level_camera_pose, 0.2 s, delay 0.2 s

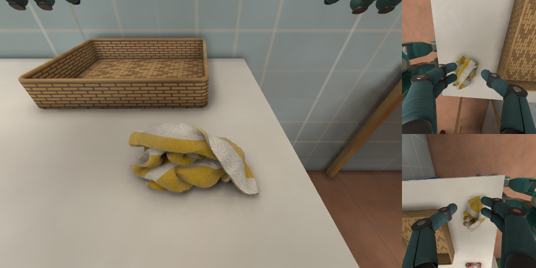R 148 4 214, 1 100 1, 0 1 -100, 44, tips 0 -31 146, 12 30 147, -12 30 147. L -145 3 214, 0 100 -3, -2 3 100, 44, tips 0 31 145, 12 -30 147, -12 -30 147. Base. Head 0 42. Camera 246, 0 67 74, 100 0 0
R537501303501600501500501400044t500500500i500500500m500500500 L464501304500600497498503600044t500500500i500500500m500500500 B500500500 E500500

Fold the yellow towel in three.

R532503297500600501500501400040t500501500i500499500m500499500 L466504308507597478487523596044m500501500
